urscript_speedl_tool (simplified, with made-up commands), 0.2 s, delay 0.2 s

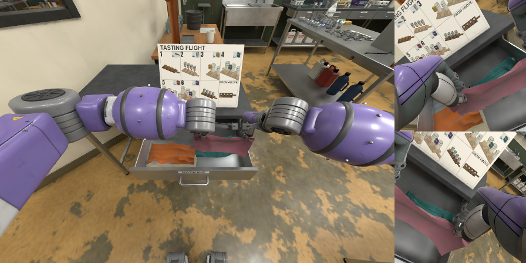R 183 399 319, 0 100 0, 0 0 100, 0, tips 15 34 124, 21 47 124, 4 45 124, -13 47 121. L 21 399 319, 0 100 0, 1 0 -100, 0, tips 15 -36 125, 22 -50 125, 5 -48 126, -12 -47 122. Base. Head 0 50. Camera 1329, 0 77 64, 100 0 0

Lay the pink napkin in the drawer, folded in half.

right: speedl(in_tool([0.001, -0.044, 0.075, 0.00, 0.00, 0.00]), a=5)
right: rq_move(254)
right: set_thumb([0.000, 0.000, 0.000])
right: set_index([0.000, 0.000, 0.000])
right: set_middle([0.000, 0.000, 0.000])
right: set_ring([0.000, 0.000, 0.000])
left: speedl(in_tool([-0.001, 0.043, 0.079, 0.00, 0.00, 0.00]), a=5)
left: rq_move(255)
left: set_thumb([0.000, 0.000, 0.000])
left: set_index([0.000, 0.000, 0.000])
left: set_middle([0.000, 0.000, 0.000])
left: set_ring([0.000, 0.000, 0.000])
set_base([0.000, 0.000, 0.00])
set_head([0.00, 0.00])
